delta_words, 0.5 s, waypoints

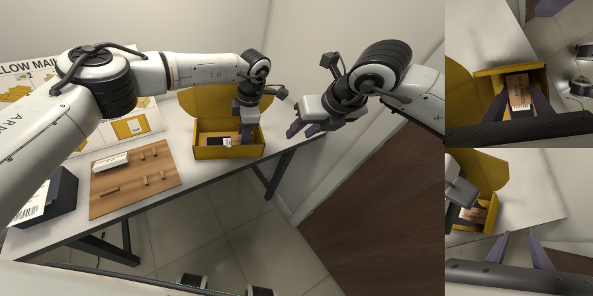R 228 349 363, -2 91 41, 100 0 6, 47. L 71 427 413, 0 100 6, 4 6 -100, 52. Base. Head 9 49. Camera 1209, 0 75 66, 100 0 0

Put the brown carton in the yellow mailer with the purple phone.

R right 0 L down 3 away 1 open 11 B500500500 E499500
